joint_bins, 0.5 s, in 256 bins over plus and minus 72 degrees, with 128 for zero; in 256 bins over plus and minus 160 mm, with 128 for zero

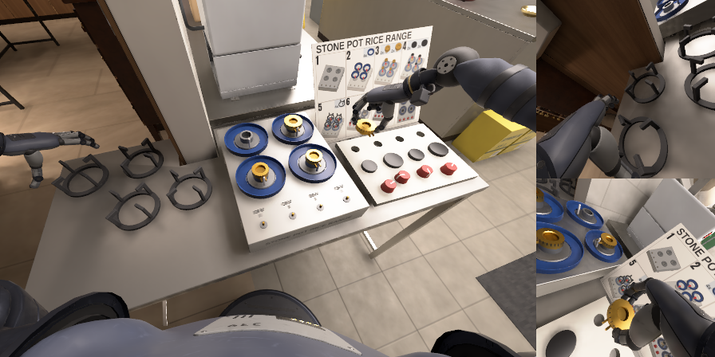R joints 92 48 -97 76 112 -53 -34, 639 -242 112, 1 -1 -100, 59 81 0, 48, tips 15 15 124, 24 78 126, 6 78 125, -10 43 56, -22 42 51. L joints 68 96 -82 82 125 -52 -54, 435 587 69, 0 -1 -100, -89 45 -1, 96, tips 15 35 107, 21 -129 108, 4 -129 109, -12 -130 106, -31 -124 84. Torso joints 644. Base. Camera 123 6 525, 58 5 -82, 9 -100 0

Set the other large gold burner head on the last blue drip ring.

138 116 121 149 112 136 167 87 128 128 128 128 128 128 128 128 128 128 128 128 128 128 128 128 128 128 128 128 128 128 255 128 128 128 128 128 128 128 128 128 128 128 128 128 128 128 129 128 128 128
